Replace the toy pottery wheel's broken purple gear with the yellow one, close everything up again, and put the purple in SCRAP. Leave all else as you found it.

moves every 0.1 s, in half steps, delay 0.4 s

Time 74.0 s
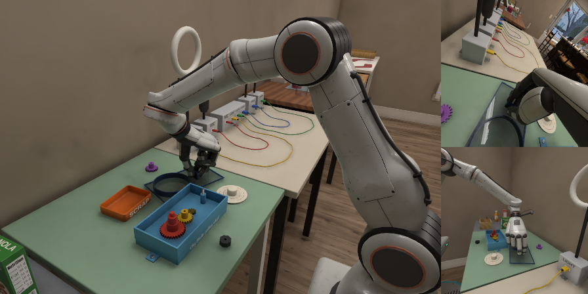C525 R482620462493599508577500564006t521551676i534578678m509579678r486559582l469558575e538513374

R503414460499488501500
R503426443499486501500
R505442428499484501500
R508458414499484501500
R509480404499484501500
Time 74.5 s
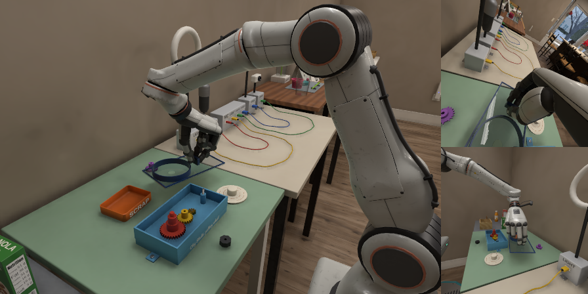C525 R482604459493599508574500568006t521551676i534578678m508579678r485560580l469560572e544508368

R508498402497484500500
R508512402497484500500
R508520405497486500500
R506528415497490500500
R506534429497492500500
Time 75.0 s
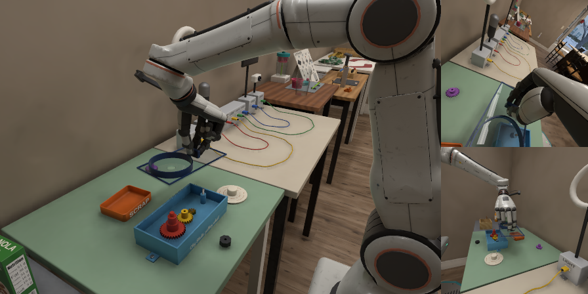C525 R484590438490599506563501578006t521551676i534578679m508578678r485561580l469560572e558500354

R505534456497494500500
R503530477
R501528493
R501522499
R501510501497500500500
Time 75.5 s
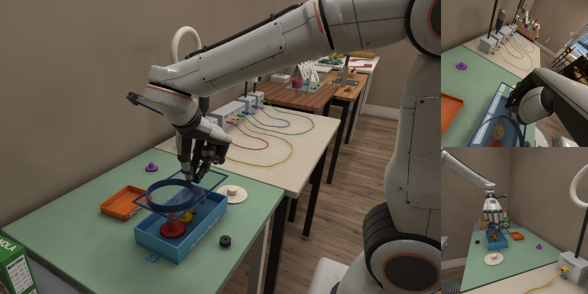C525 R485597414490599505553501585006t521551676i534578678m508578678r485561580l469560572e569497346

hold
hold
hold
hold
R501500501501498501500
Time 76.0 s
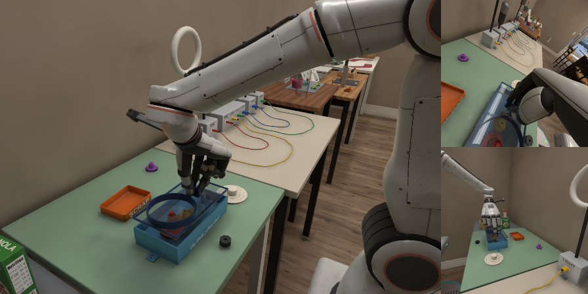C525 R485603411490599504552502585006t521551676i534578678m508579678r485561580l469560572e567497346

R501502501
R501506499
R501508499
R503508500
R503508500
R501508499
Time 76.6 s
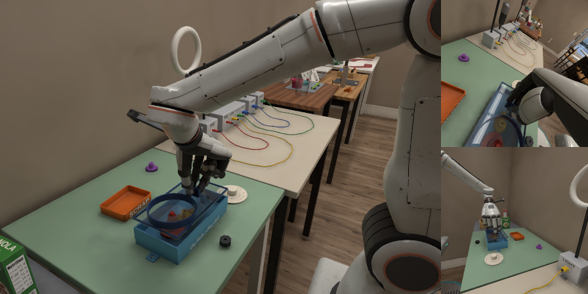C525 R485604411490599504551502586006t521551676i534578678m508579678r485561580l469560572e567497346

R500508500
R501508501
R503508500
R501508499
R500508500
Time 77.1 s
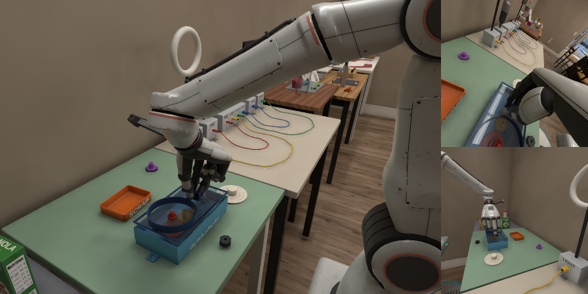C525 R485607411490599504551502586006t521551676i534578678m508579678r485561580l469560572e566497346

R501498501
R503498500
hold
hold
hold
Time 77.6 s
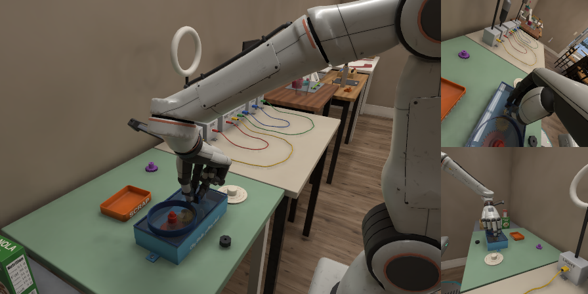C525 R485609411490599504551502586006t521551676i534577678m508578678r485561580l469560572e565497347

hold
Rt503530488m499487494r500501499
Rt501515495i498492497m500494497
Rt500499500i500501500m501500500r500499500
R500500500m500501500r500499500
Rt500499500i500502500m500502500
Rt500499500i500502500m499502500
Rt500497500i500503500m500503500
Rt501494500i500509500m500507500r500500504l500499502
Rt501496500i500508500r500499505l501497507
Rt501499500i500505500r500498511l501498505
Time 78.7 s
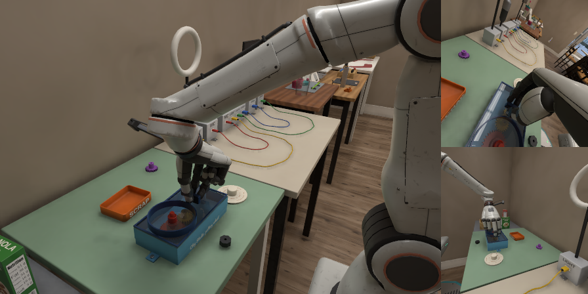C525 R485609411490599504551502586011t520548677i533579679m509580678r486560580l469560572e565497347

Rr500498508l501498508
Rr500500505l501499506
Rr500500503l501499505
R503490500r500500503
R503478500l500499502
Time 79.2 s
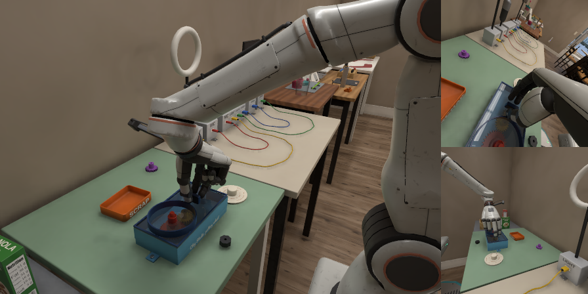C525 R485609411489599504551502586022t521545677i533588679m509588678r486558588l469557578e565497347

R506468494r500499502
R513466487499500499500
R529478469499502496500
R547500445497502494500
R559520431496502493500
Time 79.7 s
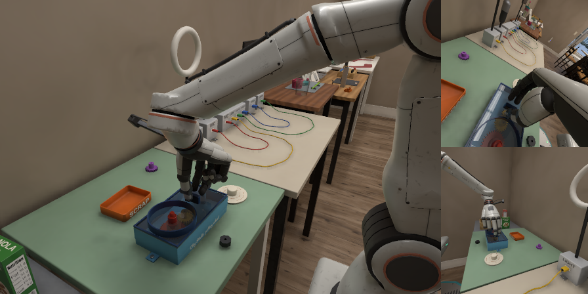C525 R485606411489599504551502586022t521545677i533588678m509588678r486558593l470555584e566497346

R561532428497504491500
R557542433496504490500
R554550438496504490500
R543546452496502493500
R529534469
